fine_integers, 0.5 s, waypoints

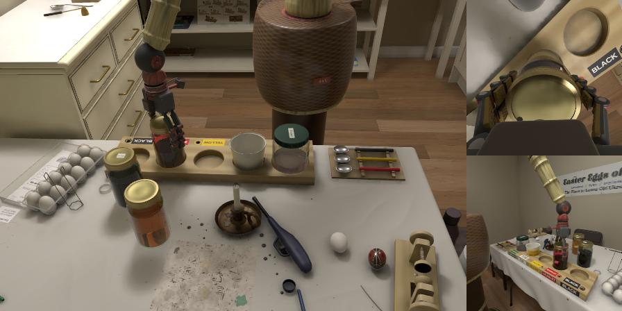R 299 -562 113, -1 1 -100, -85 -52 0, 98. Camera 1325 -535 837, -77 14 -63, 22 97 -6
29903,-56178,11256,-27373,15306,169,9816

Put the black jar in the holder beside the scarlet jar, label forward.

29968,-56099,11423,-27373,15308,169,11588
